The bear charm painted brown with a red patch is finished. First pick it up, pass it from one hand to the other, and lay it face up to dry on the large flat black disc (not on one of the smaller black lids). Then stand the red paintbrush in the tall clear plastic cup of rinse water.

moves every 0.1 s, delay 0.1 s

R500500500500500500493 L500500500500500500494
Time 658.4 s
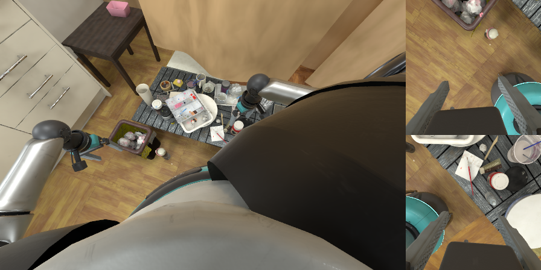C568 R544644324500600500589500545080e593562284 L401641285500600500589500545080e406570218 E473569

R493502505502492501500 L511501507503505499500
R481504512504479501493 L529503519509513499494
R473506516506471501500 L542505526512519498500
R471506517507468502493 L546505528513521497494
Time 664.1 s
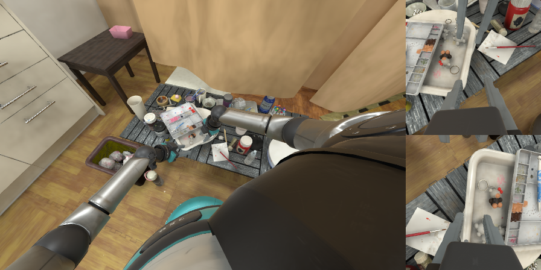C558 R500657345472595513450474583032e565574298 L479651326549573547569500428035e429586237 E473557

R501519498
R499518500500501500500
R497517501
R496515502
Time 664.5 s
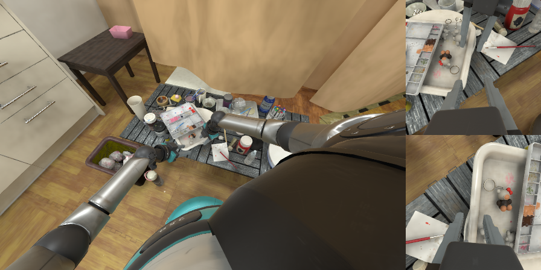C558 R499665344473595513452474584032e561578297 L479651326549573547569500428035e429586237 E473557

R497509502
R499503501
hold
R501500500500500500495
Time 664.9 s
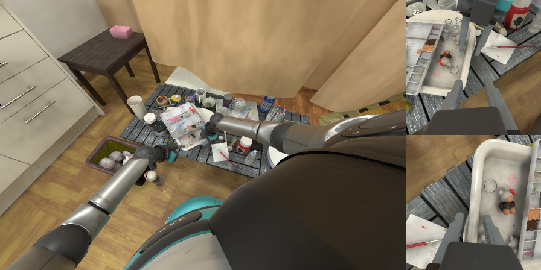C558 R498668345472595513452474584032e559578297 L479651326549573547569500428035e429586237 E473557

hold
R500500500500500500495
R500500500500500500495
R500500499500500500495
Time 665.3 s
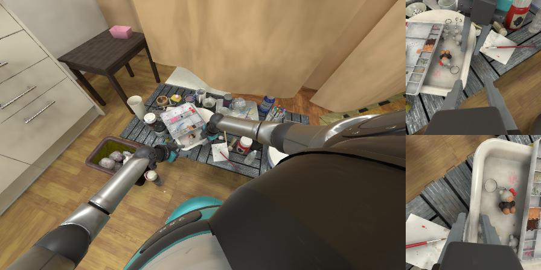C558 R499668345473595513452474584022e559578297 L479651326549573547569500428035e429586237 E473557

R500500500500500500495
R500500500500500500495
R500501500500500500495
hold
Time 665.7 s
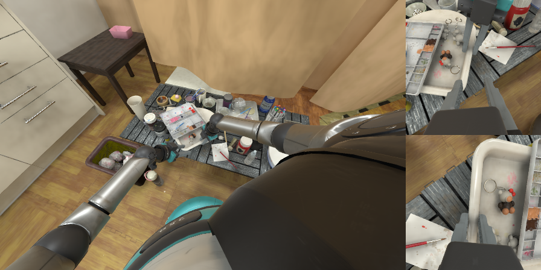C558 R499668345472595514452474584016e559578297 L479651326549573547569500428035e429586237 E473557

R501501500500500500495
hold
hold
hold
R502501495 L501503502
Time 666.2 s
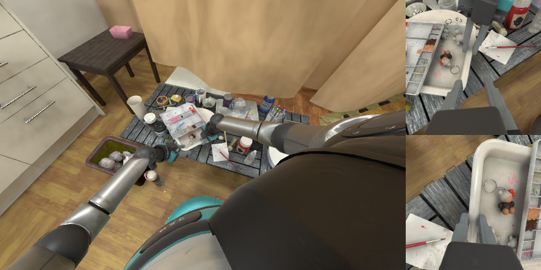C558 R499668345472595514451473583016e559578297 L479651326549573547569500428035e429586237 E473557

R505500489 L502506504
R508500481 L505509506
R509501476 L506511507501500500500
R510501473 L506513507
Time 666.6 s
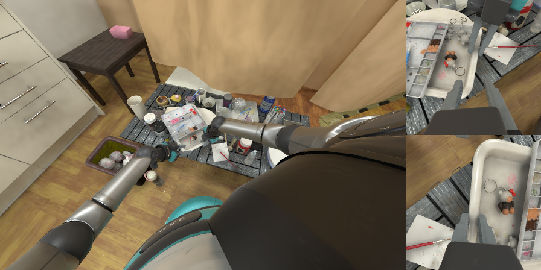C558 R501668340472595515452473583016e563578294 L480653327549573547569500428035e431586239 E473557

R510501473 L506513507
R508501478 L505510506
R505501485 L503507504
R503501492 L502504502500499501500
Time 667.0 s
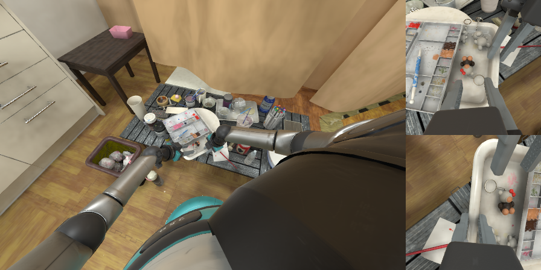C558 R505668330472595515452473583015e571578289 L483658330549573548569500428035e436586243 E473557

L501501501
L500500500500500500500
hold
hold
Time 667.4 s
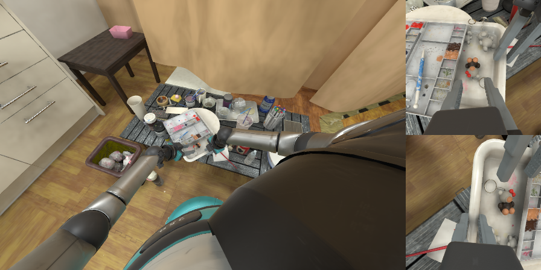C558 R505668328472595515452473583015e572578289 L483659331549573548570501428035e437587243 E473557

L504507505500501500500
L509513510500502500500
L511514511
L508514510
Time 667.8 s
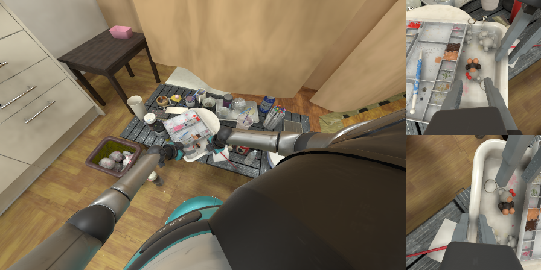C558 R505668328472595515452473583015e572578289 L485662333550573547568501427035e441586247 E473557

L507513509
L507511507
L505507504
hold
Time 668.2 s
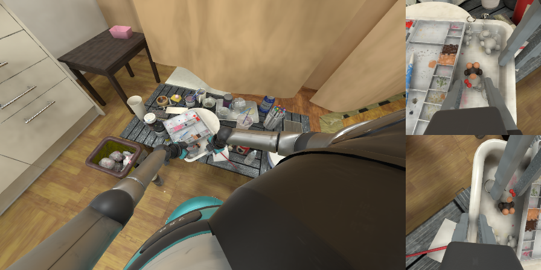C558 R505668328472595515452473583016e572578289 L489667336550573547568500427035e451583255 E473557

hold
L499501500500500500494
hold
L499501500500500501494
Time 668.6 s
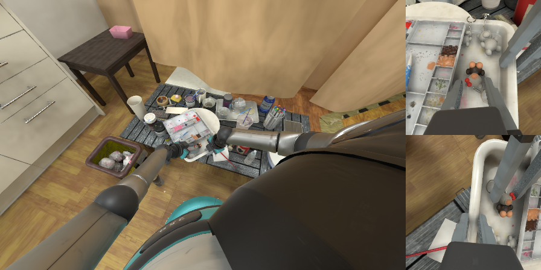C558 R505668328472595514452473583015e572578289 L489668337550573547568500427031e452582256 E473557

hold
L500501500500500500494
hold
L500501500500500500494
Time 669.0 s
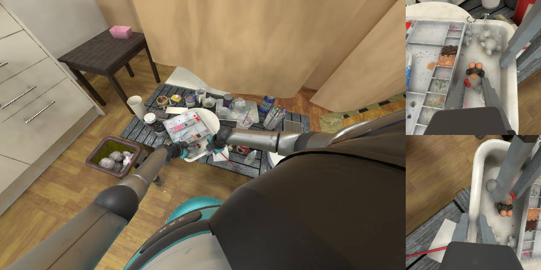C558 R505668328472595514452473583015e572578289 L489668337550573547568500427026e452582256 E473557

hold
hold
L498488500
L497476499
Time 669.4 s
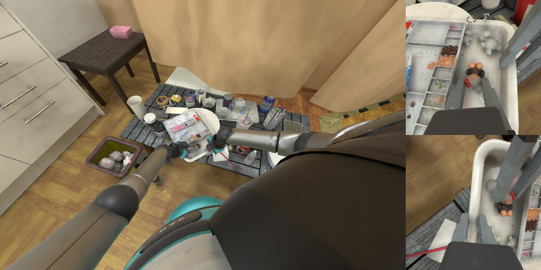C558 R505668328472595514452473583015e572578289 L489668337550573547568500427026e452582256 E473557

R499501502 L498471499
R498501505 L497473501
R496501510 L495477505500500500500
R495501514 L494481508501500501500
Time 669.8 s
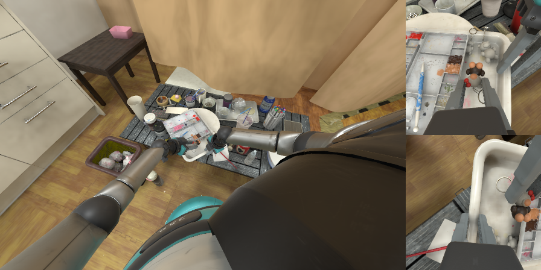C558 R505668329472595514451473583016e571578290 L487656337550573547568501427026e440584250 E473557

R494501517 L493484511
R493501519 L492486514502501501500
R492501519 L491487515
R493501519 L492489514502500501500
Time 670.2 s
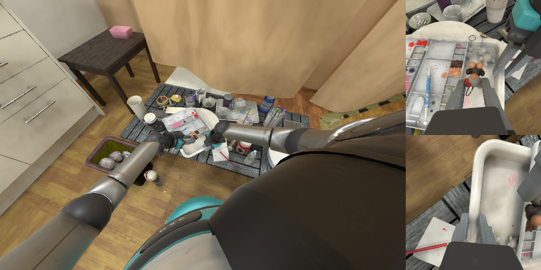C558 R502668335472595513451474583016e567578293 L485650341549573548568503426026e438582252 E473557

R494501518 L495492509
R495501516
R496501512
R497501508500501499515
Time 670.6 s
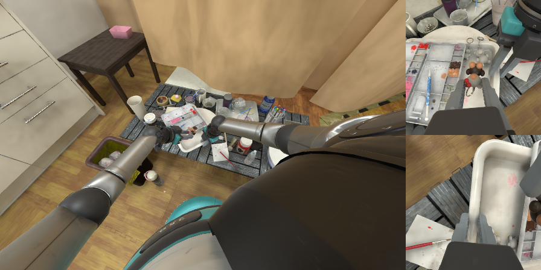C558 R500668342472595513451474583016e561578296 L482646345548572549568505427026e437581254 E473557

hold
R499500502
L500500500
R500497501
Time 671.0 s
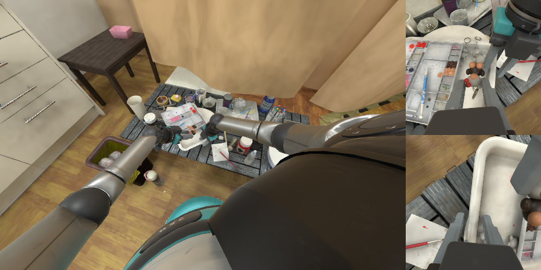C558 R499668344473595513452474584031e559578297 L482647345548572549568505427026e437581254 E473557

R503487499
R506475499499500501504
R504470501493499504500
R500469505487498508509
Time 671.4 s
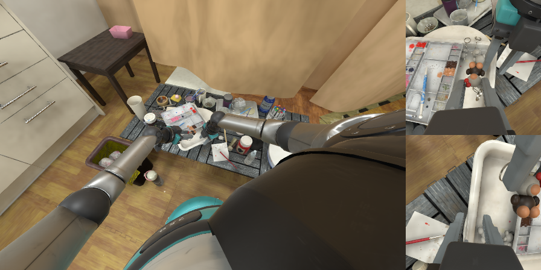C558 R500662344472595513452474584031e563576297 L482647345548572549568505427026e437581254 E473557

R496469510482497511500
R493468512479496513506
R491468512478496514500
R490470509480497513500
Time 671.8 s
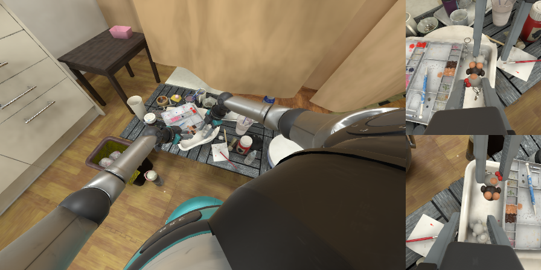C558 R499649348459591489451488587046e562571304 L482647345548572549568505427026e437581254 E473557

R485478502487498509500
R483488495494499504500
R489496495
R496499499499500500500
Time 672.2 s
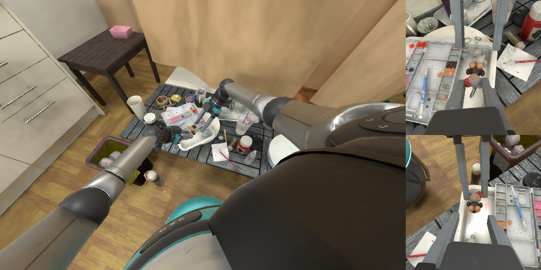C558 R493640349448580470450499586046e552568310 L482647345548572549568505427026e437581254 E473557

hold
hold
hold
hold
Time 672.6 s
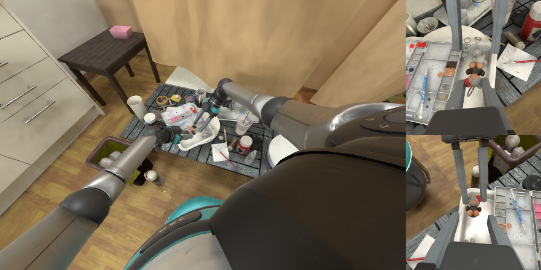C558 R492639349448580470450500586046e551568310 L482647345548572549568505427026e437581254 E473557

hold
hold
hold
R496507498
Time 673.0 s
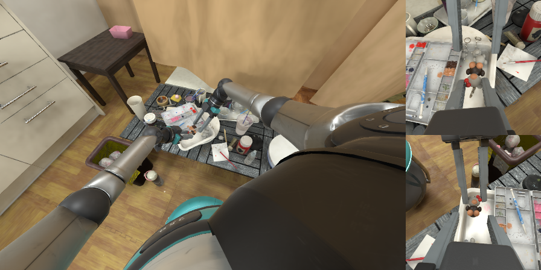C558 R492639349448580470450500586046e551568310 L482647345548572549568505427026e437581254 E473557

R493513497500501501500
R491515496
R492513496
R492511496
